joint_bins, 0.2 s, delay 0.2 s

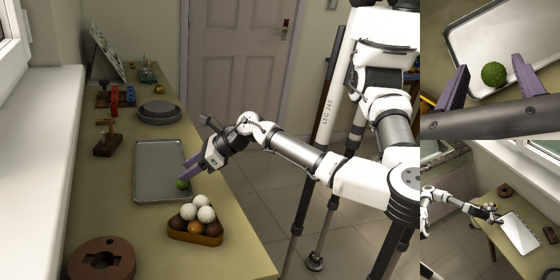R joints -45 77 103 135 146 60 -56, 645 -260 868, 51 -53 -68, -73 -69 0, 55. Torso joints 640. Camera 1079 306 1352, -59 -65 -48, -76 65 6

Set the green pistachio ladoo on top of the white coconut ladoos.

128 123 133 125 135 126 129 119 128
